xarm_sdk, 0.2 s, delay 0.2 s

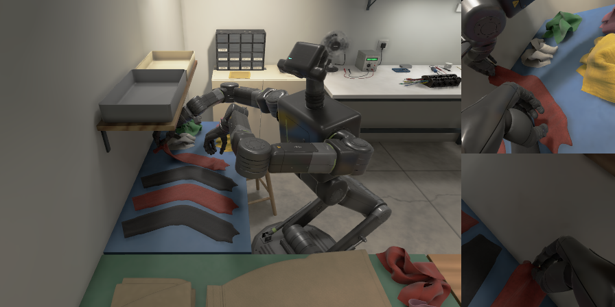R 573 -328 899, 39 0 -92, 92 -1 39, 0, tips 17 48 121, 20 60 126, 4 54 125, -12 51 122, -27 52 110. L 354 -220 873, -3 3 -100, -62 78 4, 18, tips 15 -30 124, 21 -64 126, 4 -63 125, -13 -63 122, -28 -65 109. Base. Camera 702 760 1538, -32 -77 -55, -92 39 0
right.set_servo_cartesian([572.8, -327.9, 899.1, 157.1, -0.2, 89.3])
right.set_gripper_position(0)
right.move_thumb(16.8, 47.5, 121.0)
right.move_index(19.9, 60.1, 126.3)
right.move_middle(3.8, 53.7, 124.7)
right.move_ring(-12.3, 50.6, 121.8)
right.move_little(-27.2, 52.3, 109.6)
left.set_servo_cartesian([354.4, -220.3, 872.9, 177.8, -0.2, -141.4])
left.set_gripper_position(156)
left.move_thumb(14.8, -30.4, 124.0)
left.move_index(21.1, -63.6, 125.8)
left.move_middle(4.0, -62.5, 125.4)
left.move_ring(-12.7, -63.0, 121.8)
left.move_little(-27.5, -65.1, 109.0)
base.move(0.0, 0.0, 0.0)

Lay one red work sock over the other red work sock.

right.set_servo_cartesian([572.7, -328.0, 899.1, 157.1, -0.2, 89.3])
right.move_thumb(18.2, 66.6, 111.0)
right.move_index(19.6, 40.3, 118.3)
right.move_middle(4.5, 47.2, 121.7)
right.move_ring(-12.3, 50.5, 121.8)
right.move_little(-27.1, 52.2, 109.6)
left.set_servo_cartesian([360.3, -221.0, 856.9, 179.2, -0.3, -139.1])
left.set_gripper_position(280)
left.move_thumb(14.7, -21.8, 123.8)
left.move_index(21.2, -71.5, 124.8)
left.move_middle(3.9, -71.7, 125.2)
left.move_ring(-12.7, -72.2, 121.6)
left.move_little(-27.6, -73.7, 109.1)
base.move(0.1, 0.0, 0.0)
